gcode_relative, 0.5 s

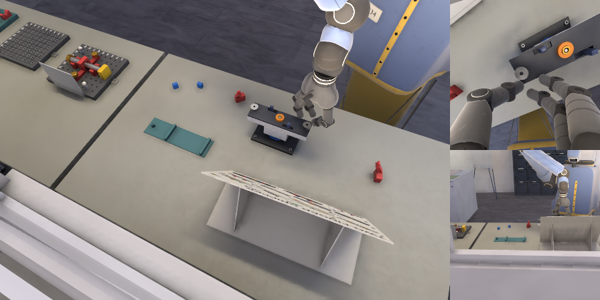R 548 68 967, -4 -2 -100, -11 -99 3, 16, tips 0 -14 173, 15 36 180, -15 14 175. Base. Camera 1089 376 1746, -29 -44 -85, -77 63 -6

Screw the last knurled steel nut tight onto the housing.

G91 G1 X-1.2 Y-1.1 Z7.5 A0.0 B0.0 C0.0 S26.1
M100 (thumb) 0.0 -13.4 4.7
M100 (index) 0.0 1.8 1.6
M100 (middle) 0.0 10.8 2.4
